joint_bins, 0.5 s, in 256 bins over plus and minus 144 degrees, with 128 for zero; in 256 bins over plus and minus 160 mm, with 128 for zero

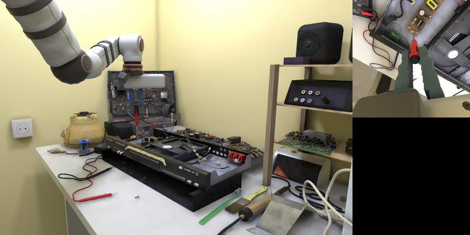R joints 30 7 80 7 -109 -16, 480 -269 926, 1 0 -100, 25 -97 0, 14. Torso joints 867. Camera -353 -533 1070, 97 14 -19, 15 -99 0

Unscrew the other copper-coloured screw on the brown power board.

129 129 126 128 129 184 14 128
